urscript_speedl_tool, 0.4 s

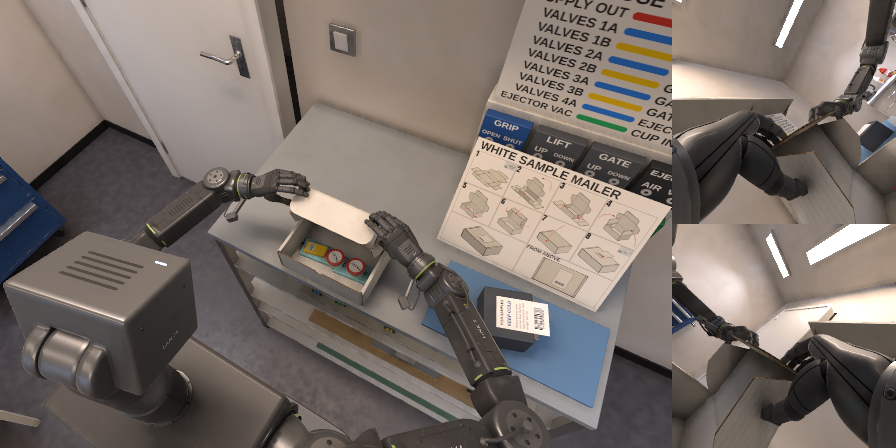R 51 815 504, -49 49 72, -40 -86 31, 59, tips 12 4 104, 17 75 105, 3 76 105, -11 75 102, -23 74 92. L -130 815 608, 87 49 -7, -47 86 19, 60, tips 12 -4 105, 18 -75 105, 3 -77 105, -11 -75 102, -23 -76 91. Base. Camera 1838, -4 84 55, 100 5 0

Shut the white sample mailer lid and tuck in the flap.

speedl(in_tool([0.070, -0.042, -0.001, -0.09, 0.05, -0.25]), a=5) # right
rq_move(74) # right
set_thumb([0.000, 0.000, 0.000]) # right
set_index([0.001, -0.003, 0.000]) # right
set_middle([0.000, -0.003, 0.002]) # right
set_ring([0.000, 0.000, 0.000]) # right
set_little([0.000, 0.000, 0.000]) # right
speedl(in_tool([0.070, 0.043, -0.003, 0.09, 0.05, 0.25]), a=5) # left
rq_move(102) # left
set_thumb([0.002, -0.021, -0.001]) # left
set_index([0.000, 0.012, 0.000]) # left
set_middle([0.000, 0.003, -0.001]) # left
set_ring([0.000, 0.001, 0.000]) # left
set_little([0.000, 0.013, 0.000]) # left
set_base([0.000, 0.000, 0.000])
